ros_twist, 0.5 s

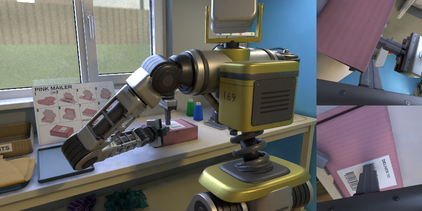R 486 1 82, 0 0 -100, 100 -3 0, 0. L 406 45 79, 57 -81 -13, 22 0 98, 0. Base. Camera -527 468 420, 90 -37 -22, -39 -92 -2

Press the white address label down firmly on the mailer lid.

right_twist: {linear: {x: -0.125, y: 0.003, z: -0.004}, angular: {x: 0.00, y: 0.00, z: 0.00}}
right_gripper: {position: 0.000}
left_twist: {linear: {x: 0.000, y: 0.000, z: 0.000}, angular: {x: 0.00, y: 0.00, z: 0.00}}
left_gripper: {position: 0.000}
cmd_vel: {linear: {x: 0.000, y: 0.000}, angular: {z: 0.000}}
